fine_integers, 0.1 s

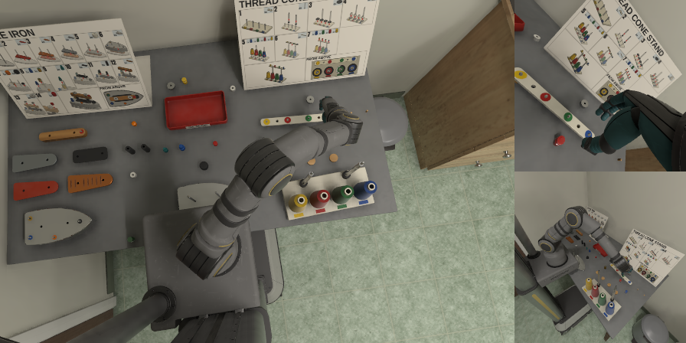R 398 -373 112, -1 0 -100, 99 -11 -1, 42, tips 13 12 104, 18 67 106, 3 67 105. Base. Camera 64 -116 1095, 19 -3 -98, -15 -99 0
39841,-37263,11178,-23352,-20976,79,4236,1283,1184,10449,1765,6661,10560,312,6700,10524,0,0,0

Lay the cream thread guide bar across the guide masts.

42752,-32452,8052,-22891,-21483,75,4227,1278,1178,10449,1767,6574,10559,310,6712,10523,2,-3,0
